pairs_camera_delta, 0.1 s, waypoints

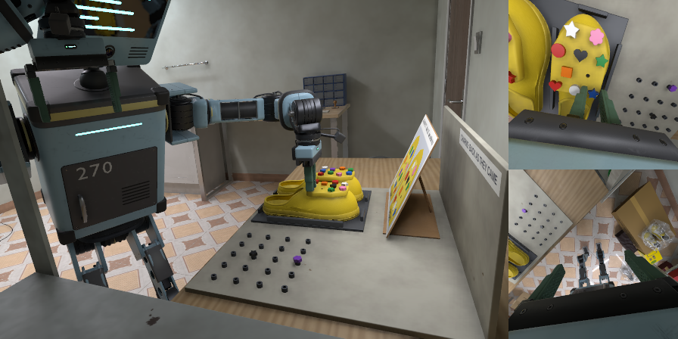R -312 -108 602, 10 96 27, -78 25 -58, 110. L 162 45 942, 10 96 26, -39 28 -88, 23. Base. Camera 440, -10 -96 -28

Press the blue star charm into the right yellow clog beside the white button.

R: position x=+0 y=-1 z=+0 rotation rx=+0.1 ry=+0.0 rz=+0.1 | L: position x=+0 y=-4 z=-1 rotation rx=-0.1 ry=-0.5 rz=+0.6 | base forward=-1 left=+0 turn_left=+0.0
